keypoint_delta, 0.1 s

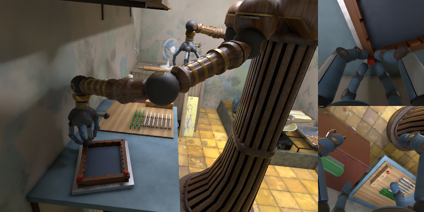R 240 368 1548, 0 100 0, -22 0 -97, 157, tips 0 -89 179, 89 0 179, 0 88 179, -88 0 179. L -309 599 816, 0 100 0, 66 0 -75, 27, tips 0 23 178, 22 0 178, 0 -23 179, -23 0 178. Base. Camera 665, 4 43 90, 100 -8 0

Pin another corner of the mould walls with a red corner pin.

R500500500501500504499500495t500500500i500500500m500500500r500500500 L500498500502500496496500503t500504501i503500500m500499500r499500500 B500500500
